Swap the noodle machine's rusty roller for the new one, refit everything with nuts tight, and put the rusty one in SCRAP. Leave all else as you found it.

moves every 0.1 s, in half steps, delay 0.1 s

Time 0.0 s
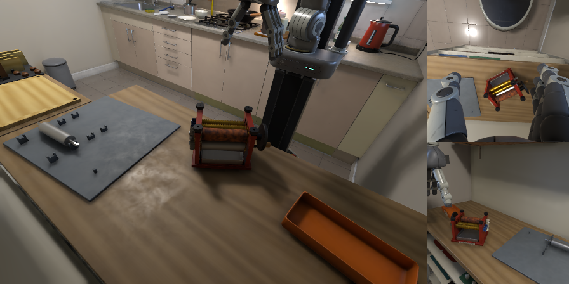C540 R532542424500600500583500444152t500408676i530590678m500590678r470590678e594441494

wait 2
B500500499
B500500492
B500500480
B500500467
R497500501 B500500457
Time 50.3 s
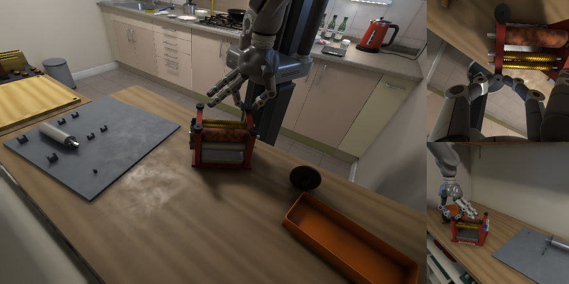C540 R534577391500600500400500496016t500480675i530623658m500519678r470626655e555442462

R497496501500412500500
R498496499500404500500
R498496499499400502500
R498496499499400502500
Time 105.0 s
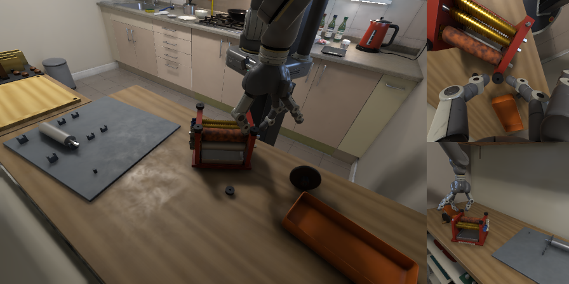C540 R534577362500600501592500539034t500470676i530625657m500527678r470625656e547450441

R497498501500564500500
R499500502499582502500e522500499
R500500500499592502500
R502500501500596500500
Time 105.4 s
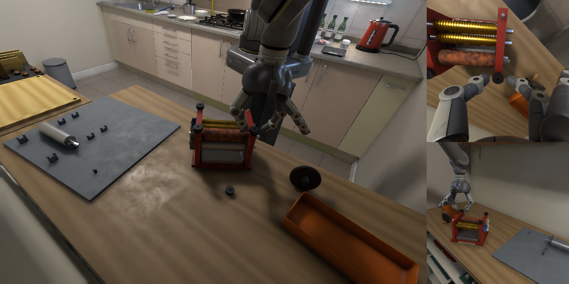C540 R533577362500600500600500492034t500470676i530625657m500528678r470625656e550450440

R499500502500598500500
R497500501500598500500e526504496
R500500500500598500500
R502500501500598500500
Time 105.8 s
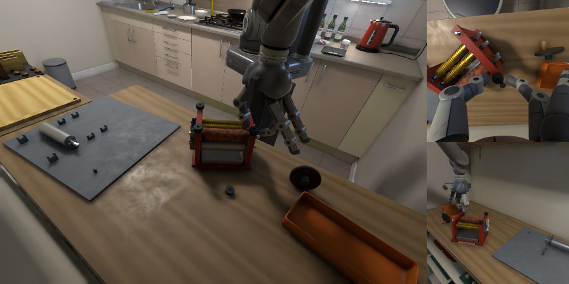C540 R533577362500600500567500426034t500470676i530625657m500528678r470625656e555451440

R500500500500598500500
R500500500500596500500
R500498500500596500500e528504495
R500500500500598500500
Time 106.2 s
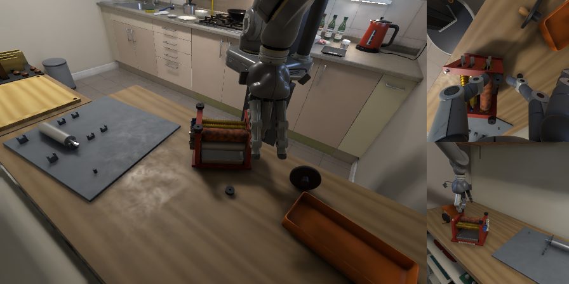C540 R534577362500600500497500400034t500470676i530625657m500528678r470625656e560452439

R502500501500598500500
R499500502499598502500
R499500502499598502500e536510494
R500500500500598500500
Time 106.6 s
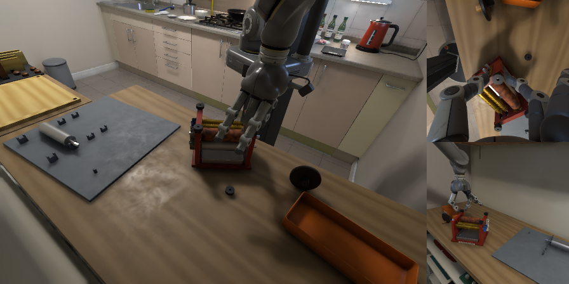C540 R534577362500600500428500430034t500470676i530625657m500528678r470625656e566453438

R501500498500596500500
R500500500500596500500e542518491
R499500502500598500500
R502500501500598500500
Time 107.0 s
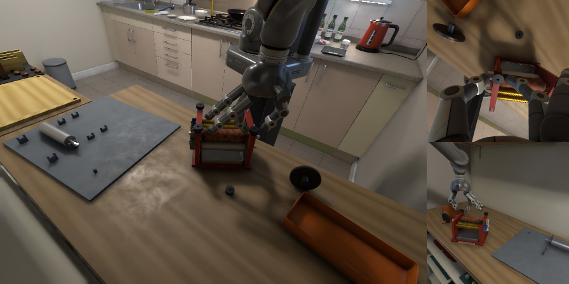C540 R533577362500600500400500499034t500470676i530625657m500528678r470625656e575457436

R500500500500596500500
R498500499500596500500e551530486
R500500500500598500500
R502502501500598500500
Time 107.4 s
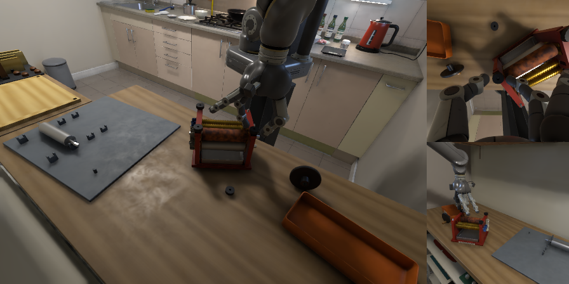C540 R533577362500600500427500569034t500470676i530625657m500528678r470625656e585462433

R499502502500596500500
R499500502500596500500
R500500500502598501500
R500500500502594501500
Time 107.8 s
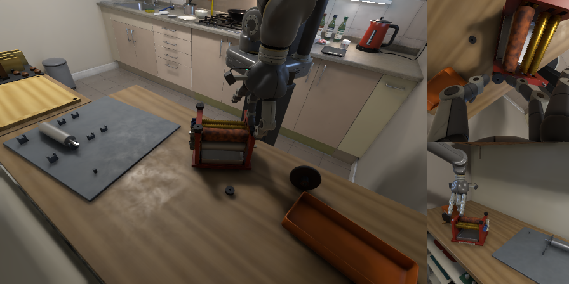C540 R534577362500600500495500600034t500470676i530625657m500528678r470625656e596471430

R500502500500586500500
R499502502500572500500
R498502499500552500500
R498500499500530500500
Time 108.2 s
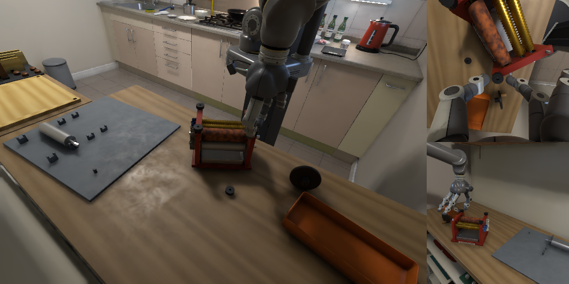C540 R534577362500600500558500581034t500470676i530625657m500528678r470625656e605482426

R500500500
hold
hold
hold
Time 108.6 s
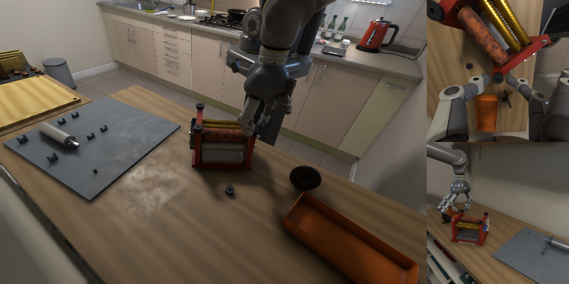C540 R534577362500600500568500573034t500470676i530625657m500528678r470625656e606485425

hold
R499500502
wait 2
R499500502t500504500m500496500
Rt500505500
Rt500505500m500496500
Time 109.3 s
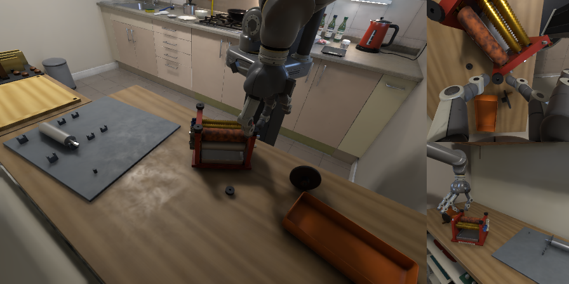C540 R534578362500600500568500573031t500471676i530625657m500526678r470625656e606485425

Rt500505500m500496500
Rt500505500m500496500
Rt500502500m500496500
R500500500m500499500
Rt500511496i500498502m500484494r500496503
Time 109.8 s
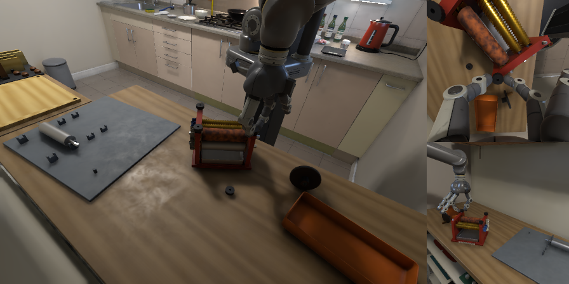C540 R533578362500600500568500573023t500476676i530625657m500522678r470625656e606485425

Rt500522491i500494505m500469485r500493506
Rt500529486i500491508m500459477r500493506
Ri500492507m500460478r500492506
Rt500528487i500492506m500460478r500492506
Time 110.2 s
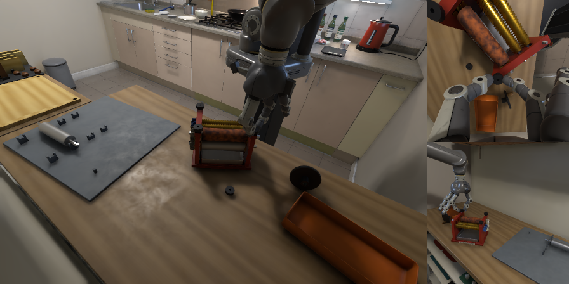C540 R533578362500600500568500573017t500479675i530619662m500520677r470619662e606485425

Ri500492506r500492506
Ri500494504r500492505
Ri500498501r500492505
Rr500492505
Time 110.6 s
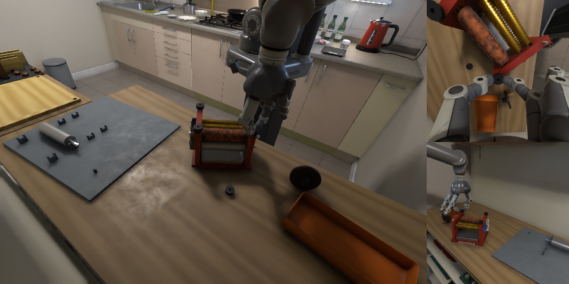C540 R533578362500600500568500573017t500479675i530607671m500520677r470609669e606485425

Rr500492505
Rr500492504
hold
hold
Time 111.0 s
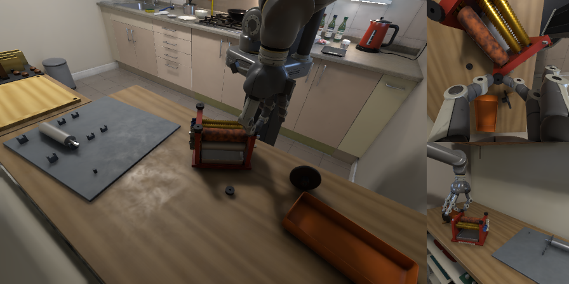C540 R533578362500600500568500573017t500479675i530603673m500520677r470599674e606485425

Ri500507496r500516490
hold
Ri500507496r500516490
Ri500508494r500514490
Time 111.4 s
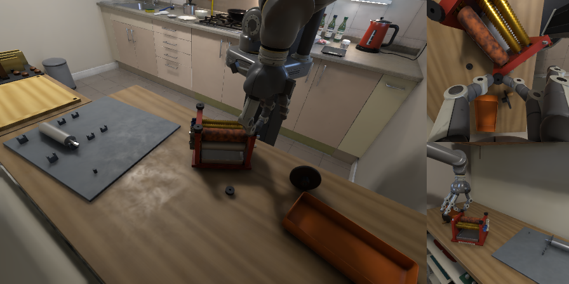C540 R533578362500600500568500573017t500479675i530608670m500520677r470611667e606485425

Ri500508494r500511492
Rr500509492
Ri500506495r500505495
hold
